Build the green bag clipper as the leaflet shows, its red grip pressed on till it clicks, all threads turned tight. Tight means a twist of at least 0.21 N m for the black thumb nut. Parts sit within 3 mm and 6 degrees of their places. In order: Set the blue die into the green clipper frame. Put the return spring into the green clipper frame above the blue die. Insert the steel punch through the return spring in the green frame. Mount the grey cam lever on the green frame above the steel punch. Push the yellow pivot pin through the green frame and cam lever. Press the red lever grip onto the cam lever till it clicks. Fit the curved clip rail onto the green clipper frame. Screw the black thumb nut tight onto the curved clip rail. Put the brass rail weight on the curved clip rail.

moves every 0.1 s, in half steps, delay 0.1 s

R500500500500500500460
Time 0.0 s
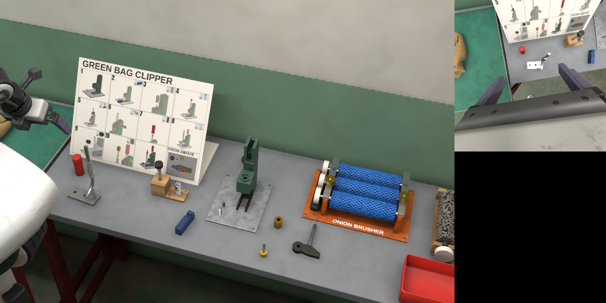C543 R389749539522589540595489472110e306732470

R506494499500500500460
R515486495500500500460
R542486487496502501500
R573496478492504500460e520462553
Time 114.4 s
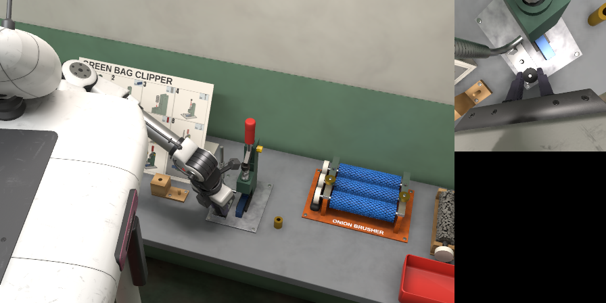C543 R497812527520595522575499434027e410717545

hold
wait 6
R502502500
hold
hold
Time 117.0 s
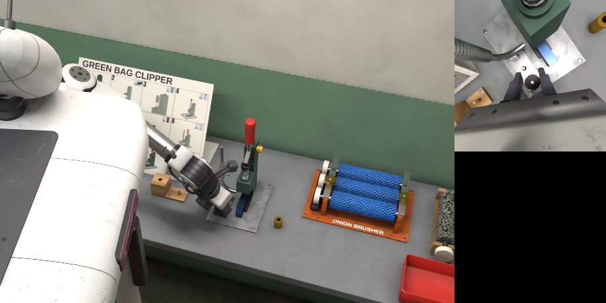C543 R499814530529591531574500433033e408720545

R472500475
R487500478
R506502482
R522500495
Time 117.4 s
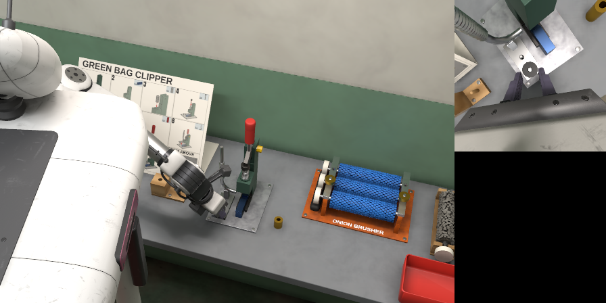C543 R495813525529591531574499433032e406720545

R525500513
R531500522
R527500523
R513498522
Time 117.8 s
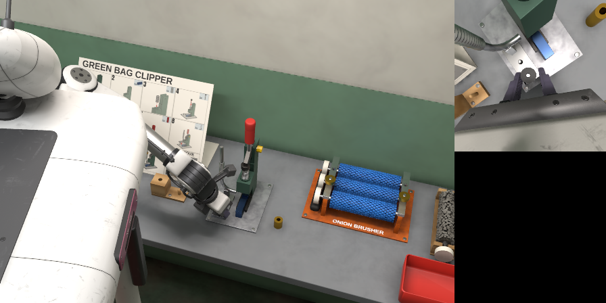C543 R498814527527591532575501433034e410721546

R491498516
R480498504
R475500487
R471502478e487494499
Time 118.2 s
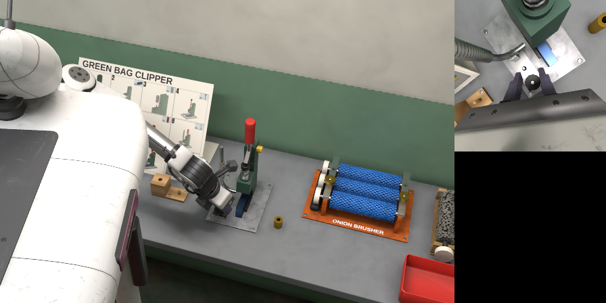C543 R499813530529591531574499433034e408720545

R473500477
R489502478
R506500482
R522500495
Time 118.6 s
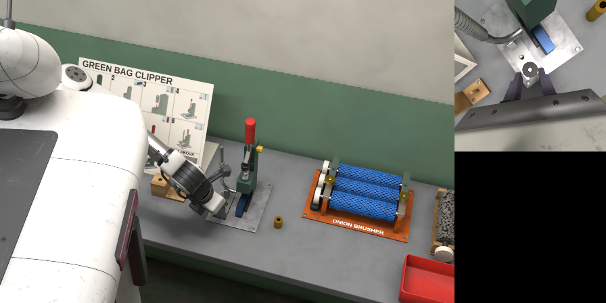C543 R495813525529591531574499433032e407720545

R525500513
R529500522
R527498523
R511498522
